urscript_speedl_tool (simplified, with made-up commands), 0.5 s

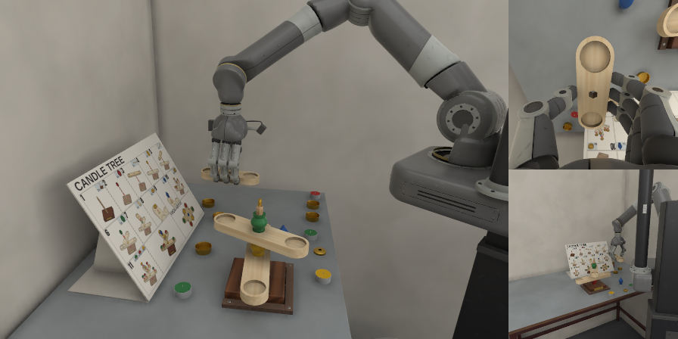R -61 375 995, -1 100 1, -23 0 -97, 51, tips 0 -38 176, 30 36 178, 0 36 178, -30 37 178. Base. Camera 544, 1 34 94, 100 -3 0

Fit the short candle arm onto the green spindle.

speedl(in_tool([0.108, 0.201, -0.092, 0.01, -0.01, -0.41]), a=5)
rq_move(195)
set_thumb([0.000, 0.000, 0.000])
set_index([0.000, 0.000, 0.000])
set_middle([0.000, 0.000, 0.000])
set_ring([0.000, 0.000, 0.000])
set_base([0.000, 0.000, 0.000])
